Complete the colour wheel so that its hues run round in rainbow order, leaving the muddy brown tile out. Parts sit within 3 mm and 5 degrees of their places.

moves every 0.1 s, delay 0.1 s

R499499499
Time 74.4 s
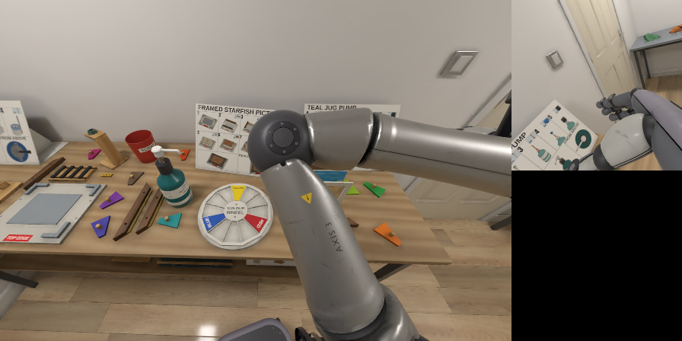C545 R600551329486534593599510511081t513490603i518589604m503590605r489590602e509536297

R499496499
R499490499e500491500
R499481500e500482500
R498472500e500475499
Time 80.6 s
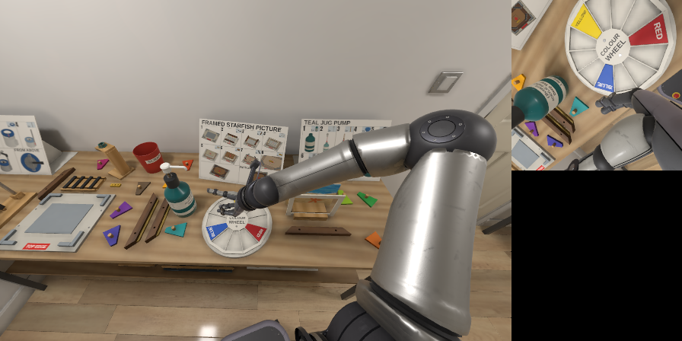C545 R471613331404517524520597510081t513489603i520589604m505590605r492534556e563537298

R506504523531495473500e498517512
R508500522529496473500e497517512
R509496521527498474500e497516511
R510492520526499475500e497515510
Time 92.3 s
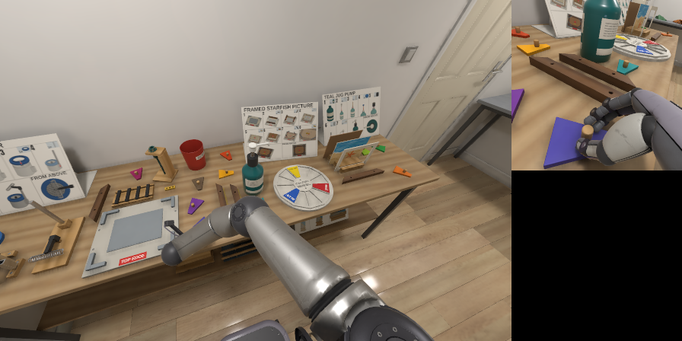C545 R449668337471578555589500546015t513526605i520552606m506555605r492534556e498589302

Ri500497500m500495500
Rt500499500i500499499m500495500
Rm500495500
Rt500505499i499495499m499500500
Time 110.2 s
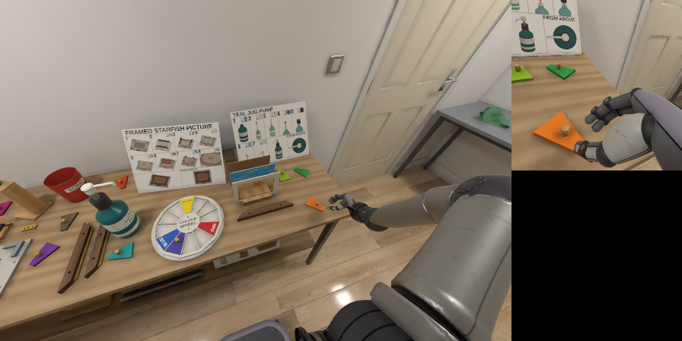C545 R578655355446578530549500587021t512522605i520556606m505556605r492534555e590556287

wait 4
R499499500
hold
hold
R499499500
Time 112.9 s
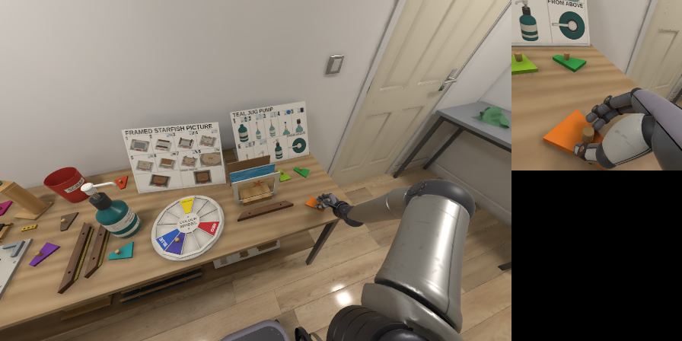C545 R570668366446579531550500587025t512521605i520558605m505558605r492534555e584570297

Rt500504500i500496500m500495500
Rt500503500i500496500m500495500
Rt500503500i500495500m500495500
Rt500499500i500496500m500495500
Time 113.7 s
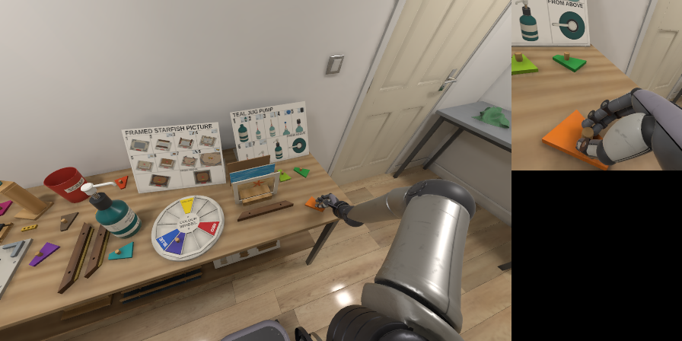C545 R570668366446579531550500587010t512526605i520548606m506550605r492534555e584570297

Ri499497499r500500497
Rt501507498
Rr500500498
Rr500500498
hold
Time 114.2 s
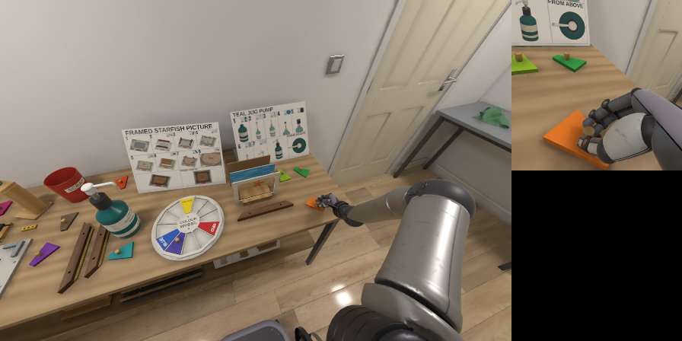C545 R570668366446579531550500587008t513528604i520549605m505550605r492534551e584570297

Rt500507498m500497499r500499499
hold
hold
Rr500499499
hold
Rm500498499
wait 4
R499491499
R498481499500501499500
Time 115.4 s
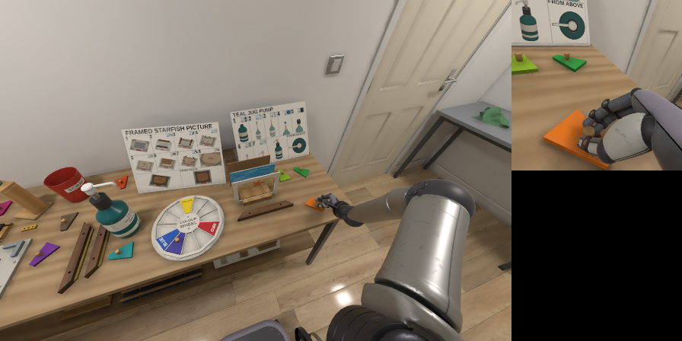C545 R570668366446579531550500587008t512528604i520549605m505550605r492532550e584570297

R498467499500506499500
R497457499500511500500
R496444498501518501500
R496436496502523502500
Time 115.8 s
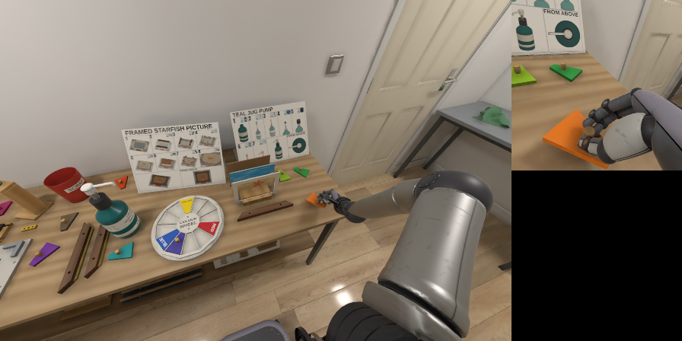C545 R570659365449579534555500584008t512529604i520549605m505550605r492532550e583560296

R496431494503527503500
R495430492505528504500m500498499
R493432491508529505500
R492435490511530505500
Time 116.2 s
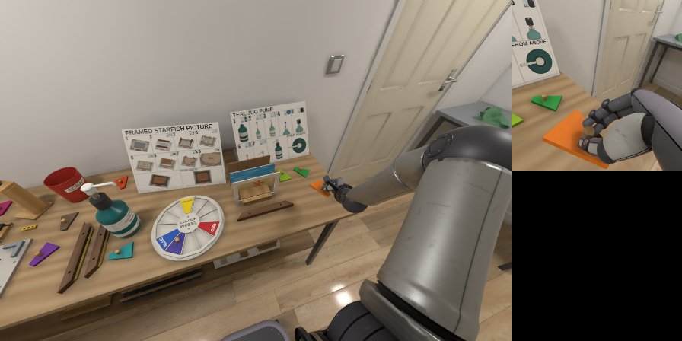C545 R569636364458576550577500564008t512529604i520549605m505550605r492532550e571538294

R491438490512531505500e443457482
R490442490511530504500
R490452491508525502500
R491464493504519501500
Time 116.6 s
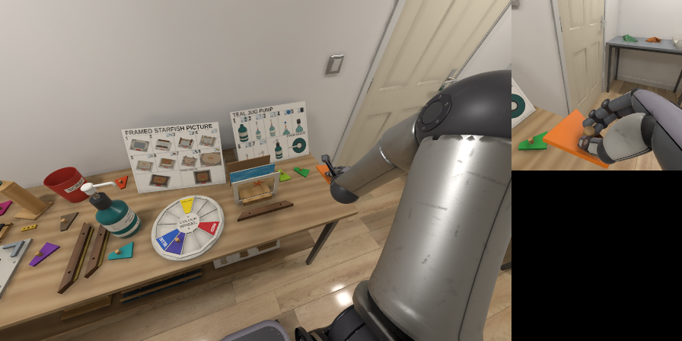C545 R567613362477565572595499532008t512529604i520549605m505551605r492532550e552521288

R493480496501511500500
hold
hold
R499499500
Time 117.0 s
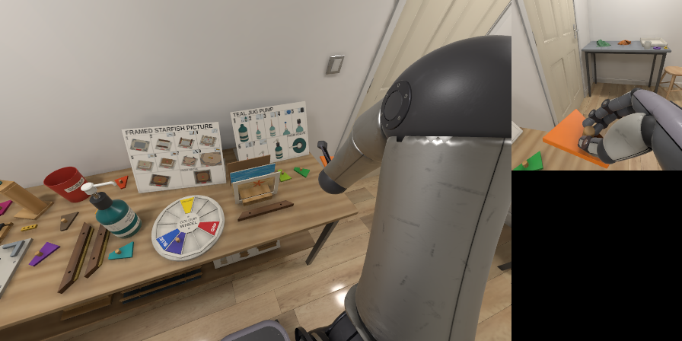C545 R566604360489563577599499515008t512529604i520549605m505551605r492532550e539516283

hold
hold
B502503500
B504510500
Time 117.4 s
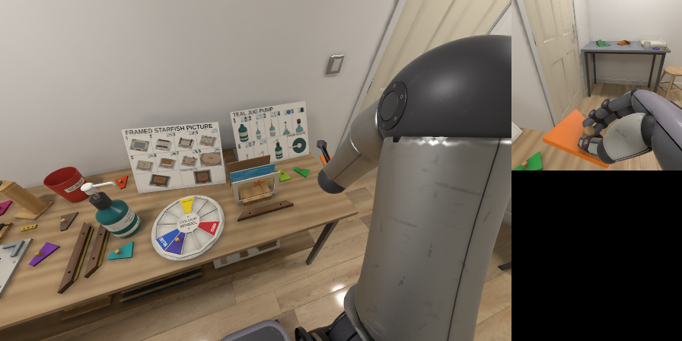C545 R565604360489563577599499515008t512529604i520549605m505551605r492532550e538516283

B507517500
B510523500
B514530500
B517536500
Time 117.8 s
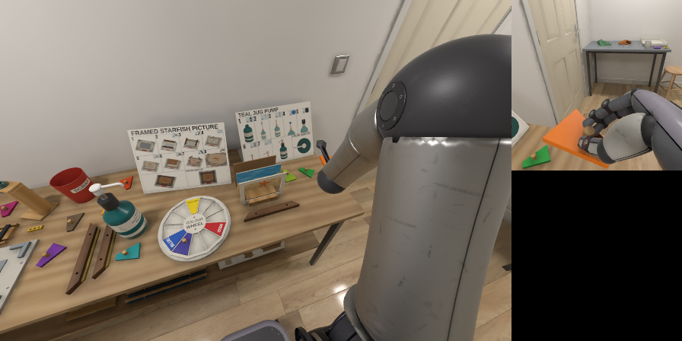C545 R565604360489563577599499515008t512529604i520549605m505551605r492532550e539516283

B519541500
B520546500
B523551500
B525556500
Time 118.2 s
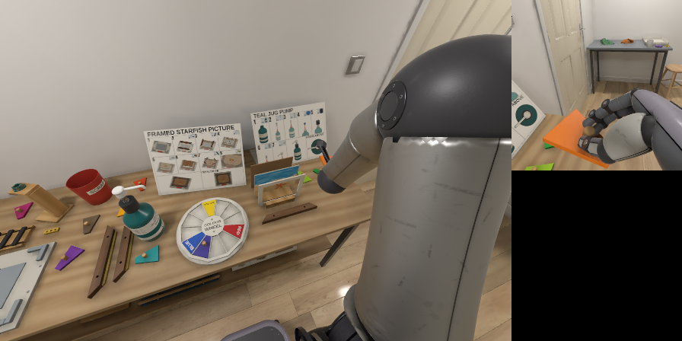C545 R565604360489563577599499515008t512529604i520549605m505551605r492532550e541516283

B526559500
B527561500
B529563500
B529565500
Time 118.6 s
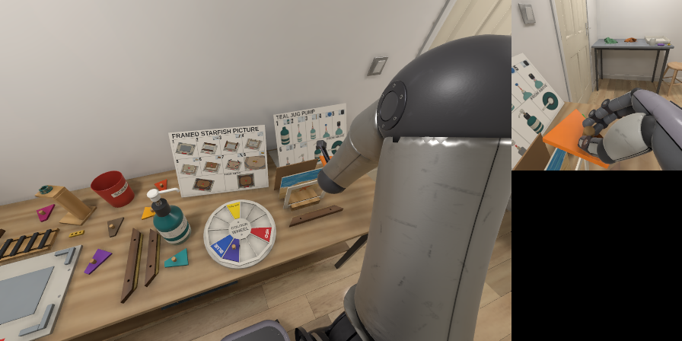C545 R565604360489563577599499515008t512529604i520549605m505551605r492532550e542516283

B529566500
B529566500
B529565500
B529563500
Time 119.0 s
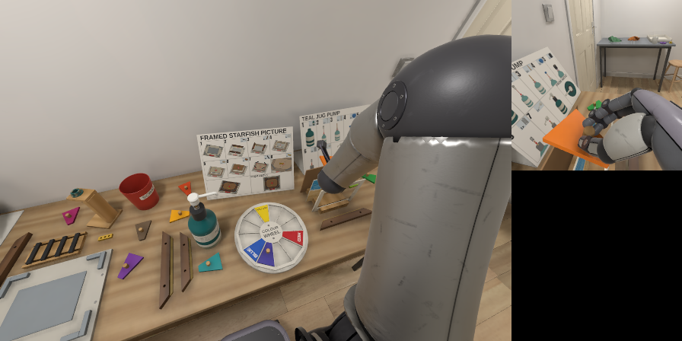C545 R565604360489563577599499515008t512529604i520549605m505551605r492532550e542516283

B528560500
B526557500
B524554500
B522550500
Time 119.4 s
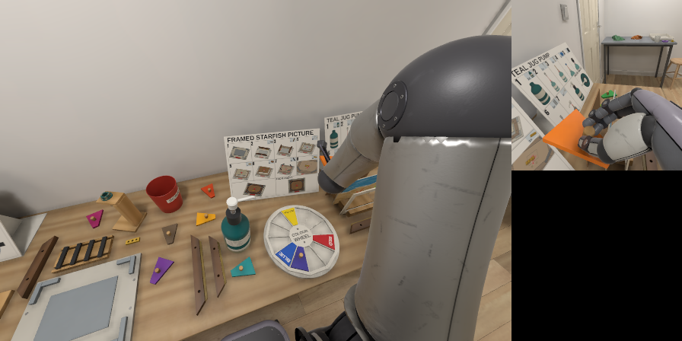C545 R566604360489563577599499515008t512529604i520549605m505551605r492532550e542516283

B520545500
B518540500
B515534500
B512528500
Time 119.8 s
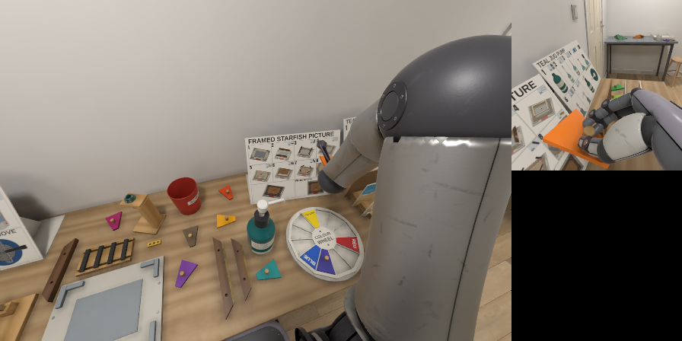C545 R566604360490563577599499515008t512529604i520549605m505551605r492532550e541516283

B509521500
B507514500
B504507500
hold
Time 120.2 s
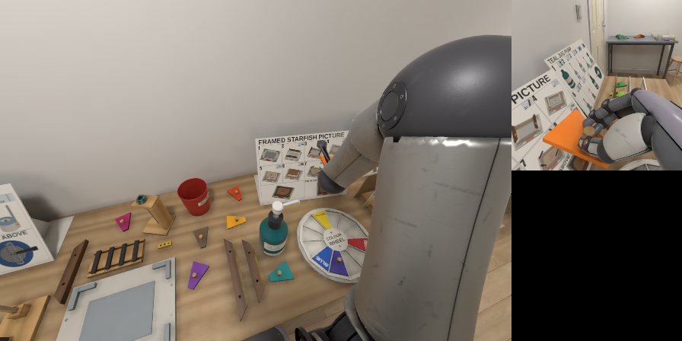C545 R566604360490563577599498515008t512529604i520549605m505551605r492532550e540516283

hold
hold
hold
hold
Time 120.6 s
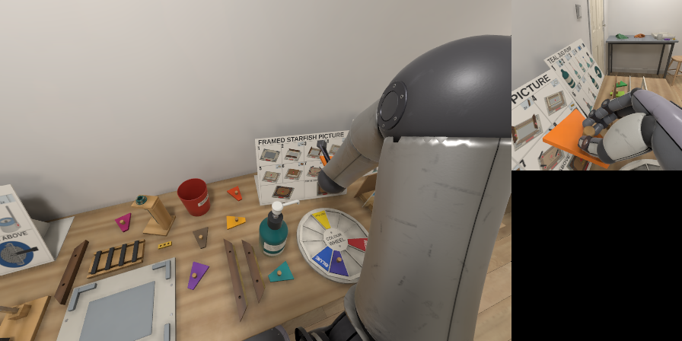C545 R565604360489563577599499515008t512529604i520549605m505551605r492532550e538516283

hold
hold
hold
R510498498502499500500
R522498496504497500500
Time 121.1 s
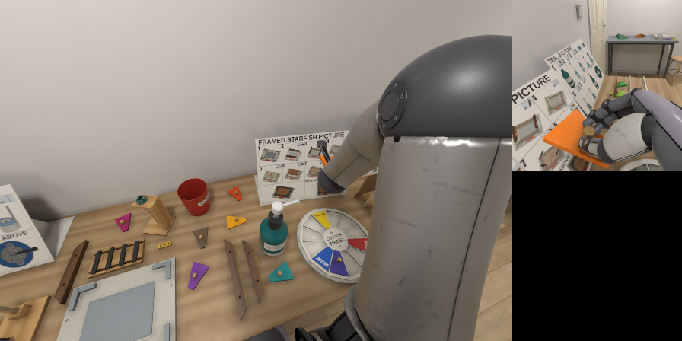C545 R565604360489563577599499515008t512529604i520549605m505551605r492532550e538516283

R541502487504494501500
R553510477503492501500e560506487
R554522463501492501500e547510493
R546532454499494500500e528514505
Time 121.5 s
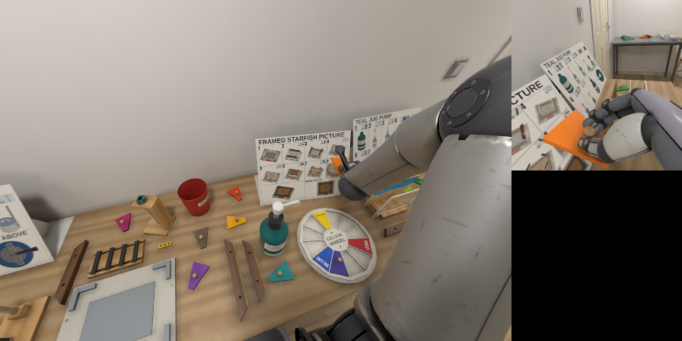C545 R578604357484560579598499520008t512529604i520549605m505551605r492532550e554517280

R535540449497498499500e512519521
R528545448496501499500e512525527
R522550450495506499500
R518554454494511499500
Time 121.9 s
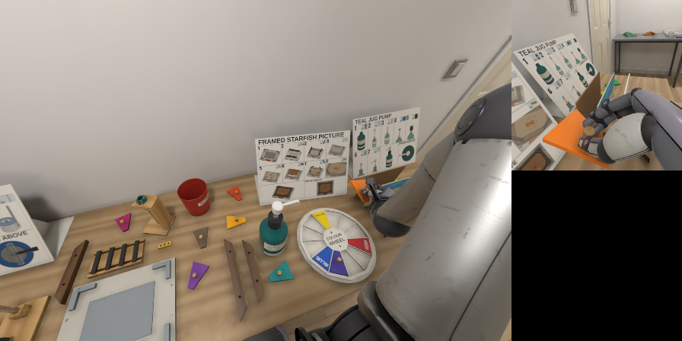C545 R593618340481561577597499525008t512529604i520549605m505551605r492532550e562523285

R513556464494519498500
R507555476494526498500
R501548495495533498500
R495539512495536499500
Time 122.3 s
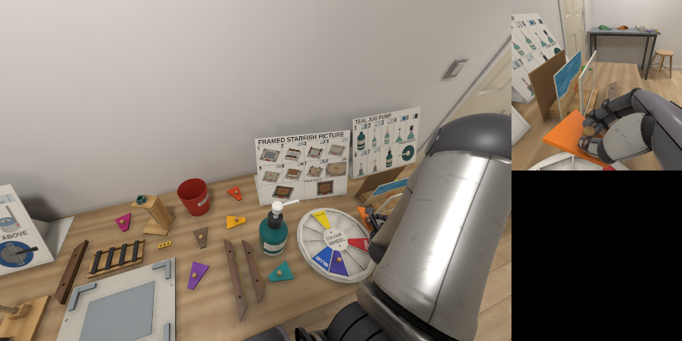C545 R598638327497567575600498505008t512529604i520549605m505551605r492532550e570538295

R488528527494537500500
R482520534493535502500
R478514533493529503500
R480509526494521504500
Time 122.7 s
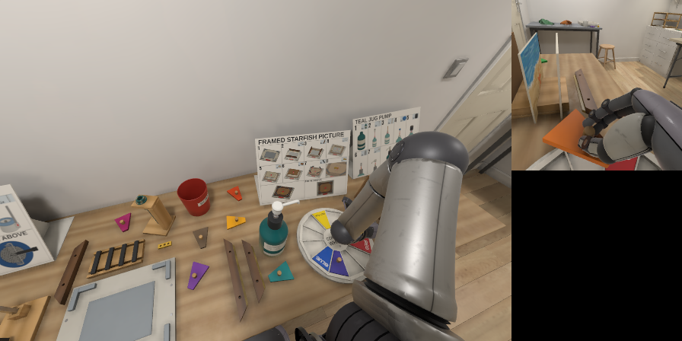C545 R597649334529571564593496462008t512529604i520549605m505551605r492532550e566548303

R486505515496512503500
hold
hold
hold
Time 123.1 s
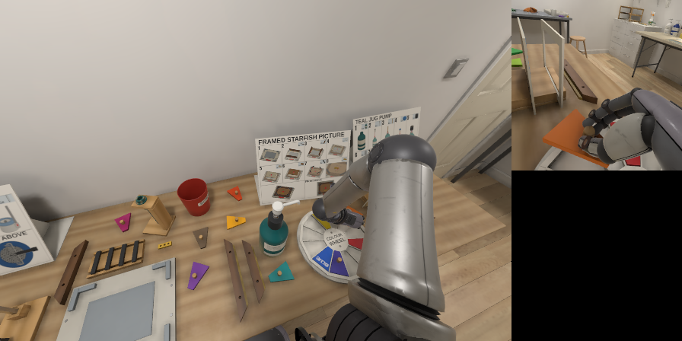C545 R592652340538576553584497445008t512529604i520549605m505551605r492532550e562552307

hold
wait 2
R500499498
hold
R500499499
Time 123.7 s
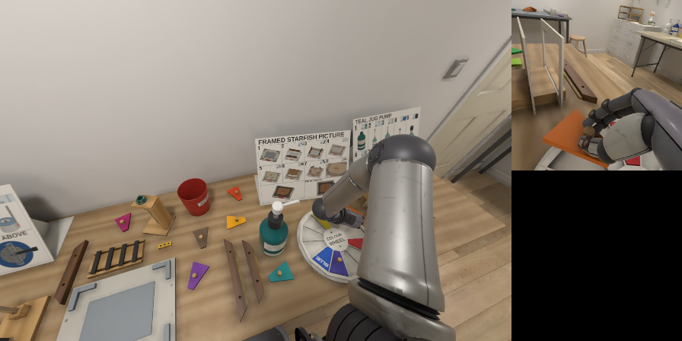C545 R592652340538576553584497445008t512529604i520549605m505551605r492532550e562552307

hold
hold
R498506500501501499500
R497513501
R497517502
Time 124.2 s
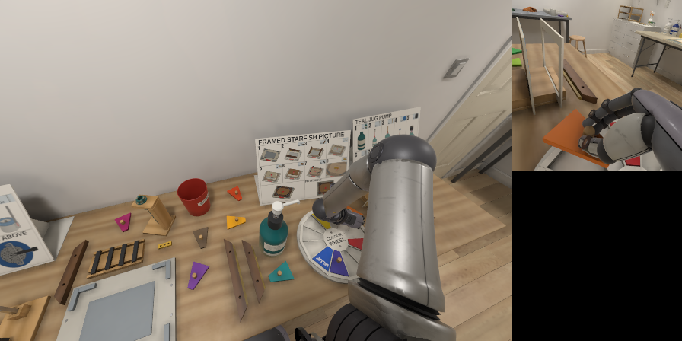C545 R592653340538576553584497445008t512529604i520549605m505551605r492532550e562552307

R498516501
R499514500
R499512499
R499510499
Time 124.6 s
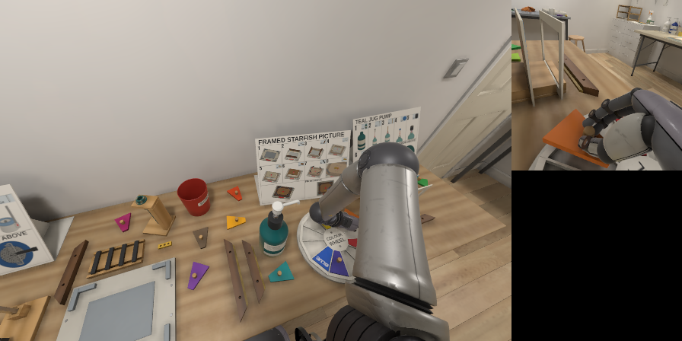C545 R592659341539575553583496445008t512529604i520549605m505551605r492532550e561558309

R499509499
R498507499
R497505497
R496502496
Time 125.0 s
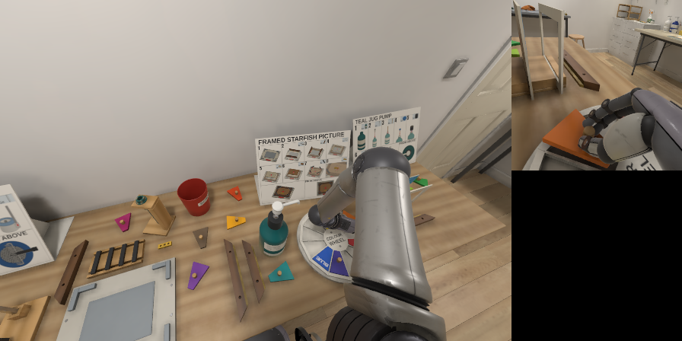C545 R592663341539575554583496445008t512529604i520549605m505551605r492532550e560562310

R496500495
R496500496499500501500
R497500497498500502500
R499501499496500503500
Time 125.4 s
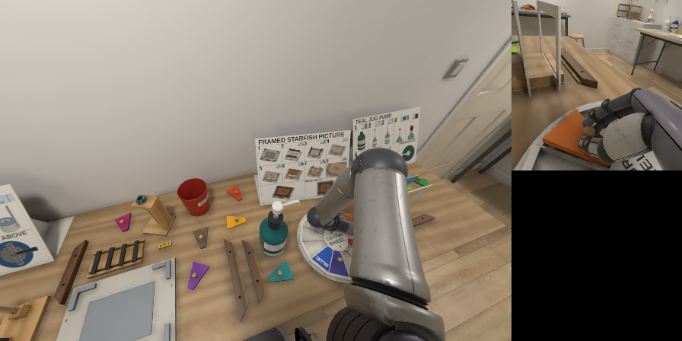C545 R590664340539575553583496445008t512529604i520549605m505551605r492532550e560562311

R501502501495500504500
R501502501495500505500
R501502501496500504500
R501501500497500503500
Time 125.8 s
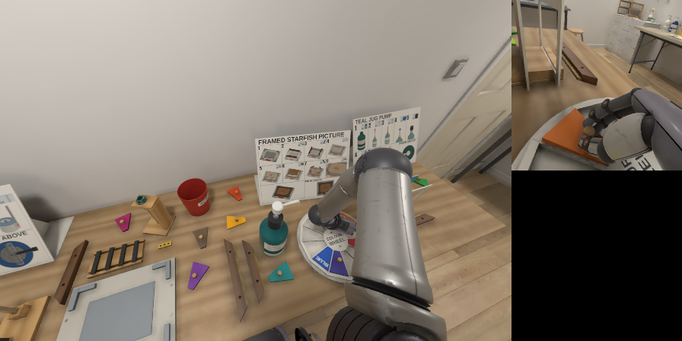C545 R590665340535580549583497445008t512529604i520549605m505551605r492532550e561561310

hold
hold
hold
Rt501505498i500497499m500498499
Rt500502500i500499500m500499500
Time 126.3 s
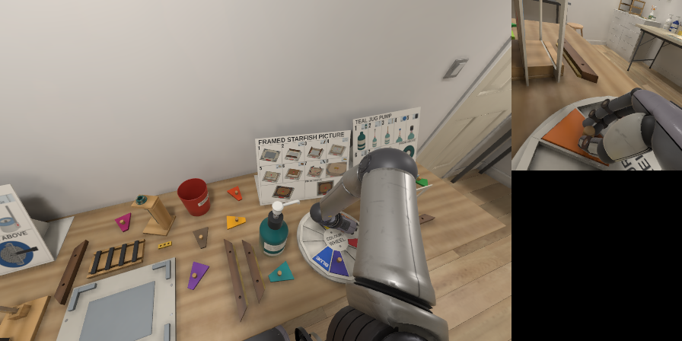C545 R591665340533582547583498445008t512529604i520549605m505551605r492532550e563561310

Rt500499500i500501500m500501500
Rt500498500i500502500m500502500
Rt500497500i500504500m500504500
Rt500496500i500505500m500505500
R499499500i500505500m500503500r500500501
Rm500502500r500501503
Rt501498500r500501504
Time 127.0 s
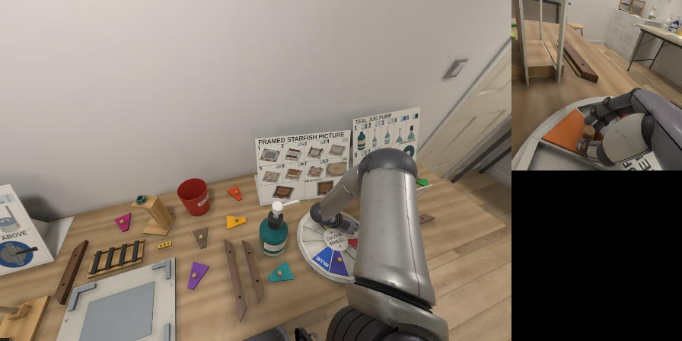C545 R591665340533582547583498445018t512524604i520555605m505556605r492532550e562561309

Rr500501504
Rr500501503
R500494499
R500487499
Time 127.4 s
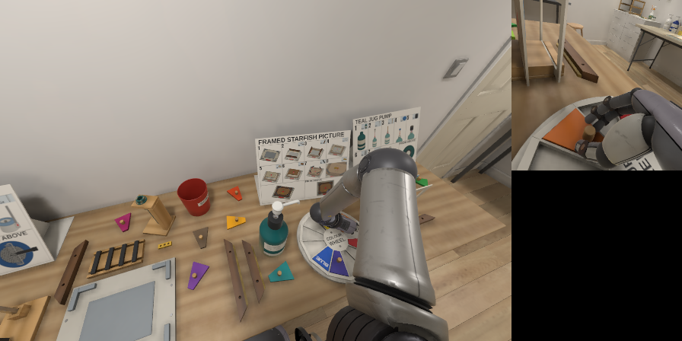C545 R591665340533582547583498445021t513523604i520556605m505556605r492533554e562561309

R499478499
R499473499
R499472499
R500476499
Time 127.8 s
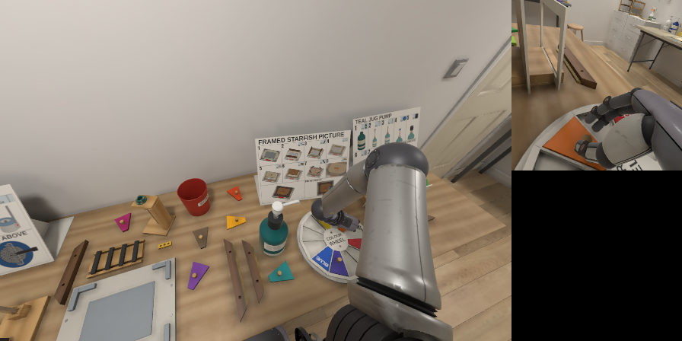C545 R591659340533582547584498445021t513523604i520556605m505556605r492534555e564556308

R499484499
hold
hold
hold
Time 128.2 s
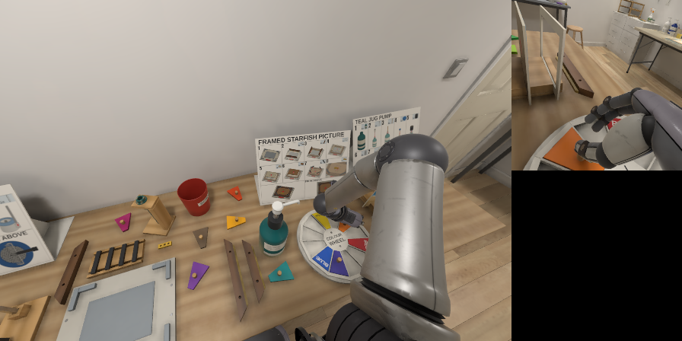C545 R591653340533582547584498445021t513523604i520556605m505556605r492534555e565550305

Re504502499
Re516507495
Re529511489
Re536516485
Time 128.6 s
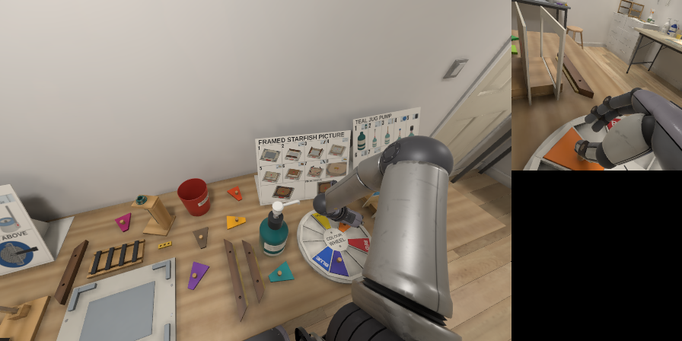C545 R591653340533582547583498445021t513523604i520556605m505556605r492534555e567551305

Re536518483
Re536522481
Re533525481
Re527523483
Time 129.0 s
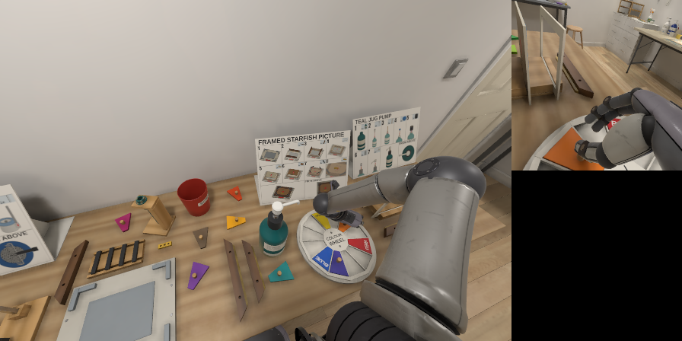C545 R591653340533582547583498445021t513523604i520556605m505556605r492534555e579557299

hold
hold
hold
hold
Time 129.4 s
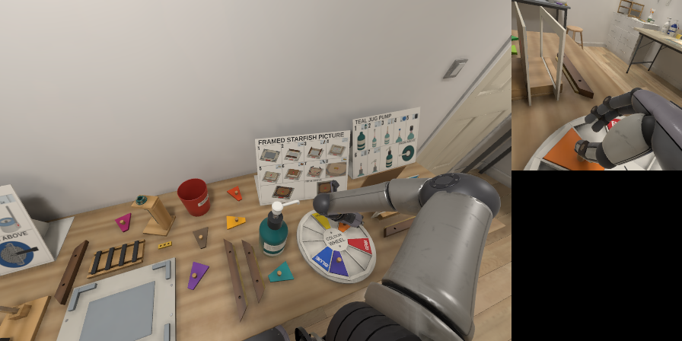C545 R591653340533582547583498445021t513523604i520556605m505556605r492534555e586563295

R500487503499502501500
R499472508497504502500
R493453515496507502500
R485441520497508502500
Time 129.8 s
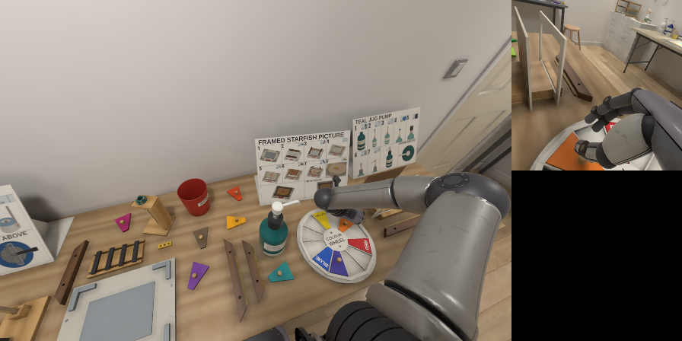C545 R591647342533583544582498442021t513523604i520556605m505556605r492534555e586561293

R473435523499508500500
R462437523501506498500
R450444522503503497500
R442451520504501497500
